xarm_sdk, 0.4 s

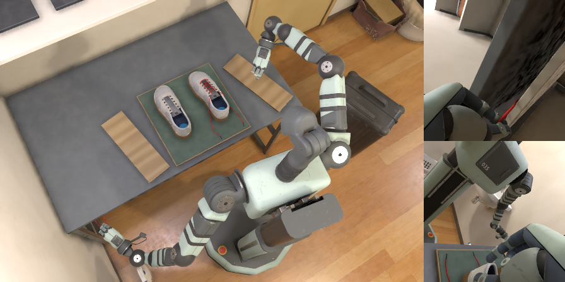R 492 -132 973, -20 17 -96, -73 64 26, 9, tips 13 24 105, 13 54 105, 5 37 63, -8 34 56. L 187 663 676, 73 45 -51, -44 -27 -86, 0, tips 13 -34 105, 14 -42 105, 5 -37 56, -8 -35 50. Base. Camera -125 401 2260, 30 -18 -94, -36 -93 6
right.set_servo_cartesian([491.9, -132.3, 973.5, 164.8, -0.3, -131.1])
right.set_gripper_position(94)
right.move_thumb(12.7, 24.1, 104.5)
right.move_index(12.9, 54.5, 105.2)
right.move_middle(5.4, 36.9, 62.6)
right.move_ring(-8.4, 33.9, 55.8)
left.set_servo_cartesian([186.5, 663.3, 675.8, -120.7, -0.1, -58.5])
left.set_gripper_position(0)
left.move_thumb(12.6, -34.2, 105.1)
left.move_index(14.1, -42.3, 105.1)
left.move_middle(5.2, -36.7, 56.1)
left.move_ring(-8.5, -34.9, 49.8)
base.move(0.0, 0.0, 0.0)

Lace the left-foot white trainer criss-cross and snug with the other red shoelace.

right.set_servo_cartesian([492.3, -132.6, 974.0, 164.8, -0.4, -133.1])
right.set_gripper_position(95)
right.move_thumb(12.4, 23.6, 104.5)
right.move_index(12.8, 55.0, 105.4)
right.move_middle(4.5, 36.9, 62.1)
right.move_ring(-8.4, 33.1, 55.3)
left.set_servo_cartesian([181.3, 659.8, 690.5, -121.3, 0.0, -59.0])
left.move_thumb(13.7, -41.9, 102.8)
left.move_index(15.4, -34.7, 102.1)
left.move_middle(5.2, -36.7, 55.9)
left.move_ring(-8.4, -35.0, 49.6)
base.move(0.0, -0.1, 0.0)
